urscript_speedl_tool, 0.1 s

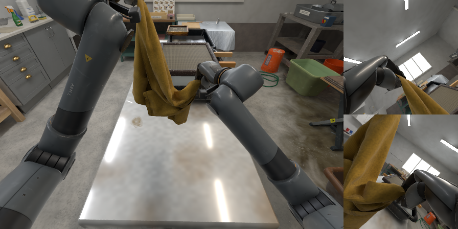R 101 305 510, -15 85 51, -23 -53 82, 0, tips 14 36 123, 24 50 125, 6 51 126, -13 48 121. L -89 51 509, 20 53 82, -12 85 -52, 0, tips 16 -46 123, 24 -56 126, 6 -45 124, -13 -47 121. Base. Head 0 42. Camera 1423, 0 67 74, 100 0 0

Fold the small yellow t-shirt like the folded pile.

speedl(in_tool([0.011, -0.014, 0.029, 0.06, 0.02, -0.03]), a=5) # right
rq_move(255) # right
set_thumb([0.000, 0.000, 0.000]) # right
set_index([0.000, 0.000, 0.000]) # right
set_middle([0.000, 0.000, 0.000]) # right
set_ring([0.000, 0.000, 0.000]) # right
speedl(in_tool([0.012, -0.011, -0.002, 0.00, 0.00, 0.00]), a=5) # left
rq_move(255) # left
set_thumb([0.000, 0.000, 0.000]) # left
set_index([0.000, 0.000, 0.000]) # left
set_middle([0.000, 0.000, 0.000]) # left
set_ring([0.000, 0.000, 0.000]) # left
set_base([0.000, 0.000, 0.00])
set_head([0.00, 0.00])
